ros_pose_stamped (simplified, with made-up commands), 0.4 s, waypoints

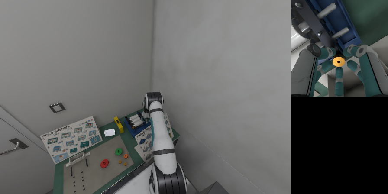R 620 -276 143, 0 0 -100, -100 -8 0, 36, tips 0 -26 146, 24 -8 147, 15 21 146, -16 21 146, -25 -8 146. Base. Camera 16 137 1033, 67 -44 -60, -55 -83 0
pose: {position: {x: 0.6201, y: -0.2759, z: 0.1433}, orientation: {x: -0.734, y: 0.679, z: 0.000, w: 0.001}}
gripper: {position: 0.0357}
thumb: {thumb_x: 0.0000, thumb_y: -0.0262, thumb_z: 0.1464}
index: {index_x: 0.0242, index_y: -0.0081, index_z: 0.1466}
middle: {middle_x: 0.0151, middle_y: 0.0206, middle_z: 0.1462}
ring: {ring_x: -0.0157, ring_y: 0.0206, ring_z: 0.1461}
little: {little_x: -0.0248, little_y: -0.0081, little_z: 0.1463}
base: {forward: 0.0000, left: 0.0000, turn_left: 0.000}

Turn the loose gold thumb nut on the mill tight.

pose: {position: {x: 0.6198, y: -0.2752, z: 0.1431}, orientation: {x: -0.947, y: 0.323, z: 0.002, w: 0.000}}
gripper: {position: 0.0360}
thumb: {thumb_x: 0.0000, thumb_y: -0.0258, thumb_z: 0.1465}
index: {index_x: 0.0240, index_y: -0.0082, index_z: 0.1464}
middle: {middle_x: 0.0153, middle_y: 0.0203, middle_z: 0.1464}
ring: {ring_x: -0.0158, ring_y: 0.0203, ring_z: 0.1464}
little: {little_x: -0.0244, little_y: -0.0081, little_z: 0.1463}
base: {forward: 0.0000, left: 0.0001, turn_left: 0.000}
